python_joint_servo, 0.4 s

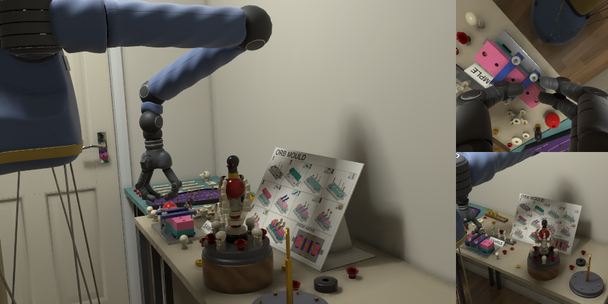R joints 91 0 -117 124 -69 -16 79, 428 111 112, 5 -2 -100, -68 73 -5, 24, tips 0 -25 159, 15 23 160, -15 22 160. Torso joints 840. Base. Camera 53 -1442 505, 37 92 -15, 92 -38 -5
arm.servo_j([1.592, -0.001, -2.040, 2.171, -1.208, -0.277, 1.383])
arm.gripper.move(0.024)
arm.move_thumb(0.000, -0.025, 0.159)
arm.move_index(0.015, 0.023, 0.160)
arm.move_middle(-0.015, 0.022, 0.160)
torso.move(0.840)
base.move(0.000, 0.000, 0.000)

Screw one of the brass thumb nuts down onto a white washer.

arm.gripper.move(0.060)
arm.move_thumb(0.000, -0.051, 0.175)
arm.move_index(0.015, 0.052, 0.177)
arm.move_middle(-0.015, 0.052, 0.176)
